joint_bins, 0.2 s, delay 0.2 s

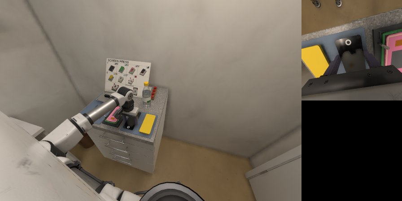R joints -103 92 89 110 88 90 162, 558 351 24, 0 0 -100, -20 98 0, 70. Torso joints 622. Base. Camera 246 40 554, 68 36 -64, 46 -89 0

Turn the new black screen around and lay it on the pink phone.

128 131 125 127 124 130 113 152 128 128 128 128
